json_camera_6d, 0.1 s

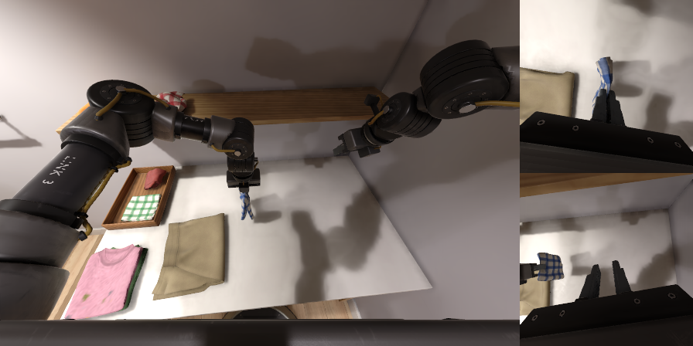R 252 -70 532, -14 19 97, 96 -20 18, 23. L -57 66 677, -2 50 86, 100 -6 6, 3. Base. Head 0 48. Camera 1520, 0 -67 -74
{"right": {"position": [0.252, -0.070, 0.532], "rotation": [-0.224, -0.963, 0.152, 0.964, -0.196, 0.178], "gripper": 0.023}, "left": {"position": [-0.057, 0.066, 0.677], "rotation": [-0.085, -0.862, 0.499, 0.996, -0.064, 0.059], "gripper": 0.003}, "base": [0.000, 0.000, 0.000], "head": [-0.001, 0.837]}

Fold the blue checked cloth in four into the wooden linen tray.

{"right": {"position": [0.252, -0.070, 0.532], "rotation": [-0.224, -0.963, 0.152, 0.964, -0.196, 0.177], "gripper": 0.023}, "left": {"position": [-0.082, 0.061, 0.681], "rotation": [-0.085, -0.863, 0.498, 0.996, -0.063, 0.060], "gripper": 0.004}, "base": [0.000, 0.000, -0.001], "head": [-0.003, 0.838]}
